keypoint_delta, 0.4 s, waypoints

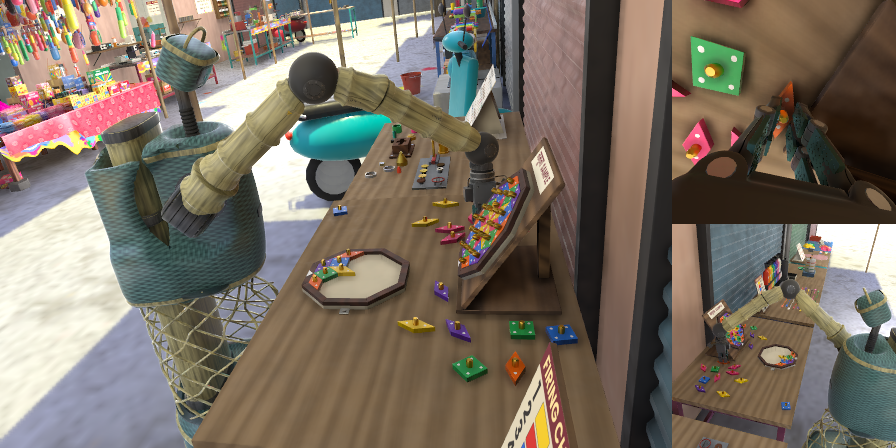R 307 671 1295, -4 99 -13, -4 -13 -99, 18. Base. Camera 707, -6 41 91, 99 15 0

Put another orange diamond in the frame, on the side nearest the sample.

R500500500500497482501502517 B500500500
